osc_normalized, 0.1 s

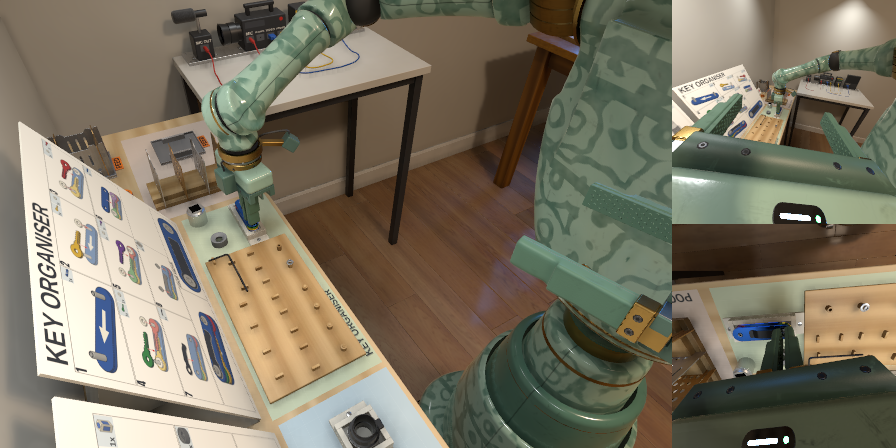R 452 -444 46, 0 0 -100, -15 99 0, 5. L 341 18 354, 21 -97 -7, -97 -21 -12, 110. Base. Camera 613 134 577, -37 -63 -69, -87 50 1

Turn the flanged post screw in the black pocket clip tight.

[-0.003, 0.004, -0.001, 0.005, 0.013, -0.336, 0.99, 0.000, 0.000, 0.000, 0.000, 0.000, 0.000, -1.00, 0.000, 0.000, 0.000]
